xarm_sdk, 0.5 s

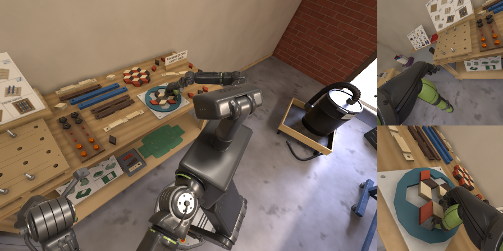R 477 -406 41, 1 -1 -100, 97 22 1, 29, tips 15 16 124, 15 77 125, 7 44 73, -10 40 65, -22 40 58. L 332 428 284, 1 1 -100, -97 -26 -1, 96, tips 15 12 123, 21 -106 124, 4 -106 125, -13 -107 122, -28 -104 102. Base. Camera 11 356 889, 22 -58 -79, -85 -51 14
right.set_servo_cartesian([476.6, -406.3, 41.0, 179.7, 0.5, 102.9])
right.set_gripper_position(258)
right.move_thumb(15.0, 16.3, 124.3)
right.move_index(15.2, 77.2, 125.5)
right.move_middle(6.6, 43.8, 73.5)
right.move_ring(-9.5, 39.7, 64.7)
right.move_little(-21.6, 40.0, 57.9)
left.set_servo_cartesian([331.6, 427.5, 284.1, -179.5, 0.2, -75.2])
left.set_gripper_position(850)
left.move_thumb(15.1, 12.0, 123.1)
left.move_index(21.1, -105.6, 124.2)
left.move_middle(4.0, -106.2, 125.3)
left.move_ring(-12.6, -106.9, 121.5)
left.move_little(-28.1, -104.4, 102.2)
base.move(0.0, 0.0, 0.0)

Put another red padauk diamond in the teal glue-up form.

right.set_servo_cartesian([471.2, -415.1, 62.9, 179.7, 0.5, 104.9])
right.set_gripper_position(256)
right.move_thumb(15.0, 16.2, 124.3)
right.move_index(15.2, 77.3, 125.5)
right.move_middle(6.6, 43.7, 73.8)
right.move_ring(-9.5, 39.6, 66.1)
right.move_little(-21.1, 39.4, 59.3)
left.set_servo_cartesian([331.6, 427.6, 284.1, -179.5, 0.2, -75.2])
